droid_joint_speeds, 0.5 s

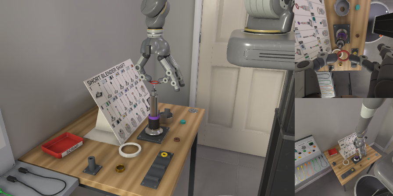R joints -47 33 -43 135 -121 -33 -24, 426 46 1034, 0 0 -100, -99 11 0, 28, tips 0 -28 158, 30 100 173, 0 23 160, -30 101 173. Torso joints 949. Base. Camera 139 885 1326, 33 -87 -38, -94 -35 -1

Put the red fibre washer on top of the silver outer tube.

[0.09, 0.02, 0.00, -0.03, 0.00, -0.02, -0.08, 0.91, 0.000, 0.000, 0.000, 0.000, 0.000, 0.000, 0.000, 0.000, 0.000, 0.000, 0.000, 0.000, -0.002, 0.000, 0.000, 0.000]
